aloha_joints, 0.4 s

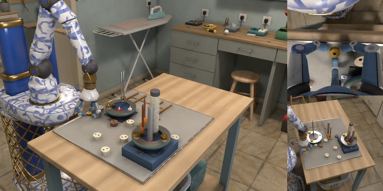R joints -24 13 -5 143 -5 28 -36, 309 69 837, -4 -8 -100, 51 86 -9, 35, tips 0 -26 133, 22 12 131, -22 13 131. Torso joints 487. Base. Camera 1228 -717 1538, -53 72 -45, 80 60 1
[-0.410, 0.220, -0.085, 2.499, -0.091, 0.492, -0.629, 0.25, 0.000, -0.026, 0.133, 0.022, 0.012, 0.131, -0.022, 0.013, 0.131, 0.487, 0.000, 0.000, 0.000]

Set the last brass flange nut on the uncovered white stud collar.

[-0.412, 0.225, -0.086, 2.497, -0.093, 0.492, -0.626, 0.18, 0.000, -0.019, 0.132, 0.019, 0.011, 0.132, -0.018, 0.010, 0.132, 0.486, 0.000, 0.000, 0.000]
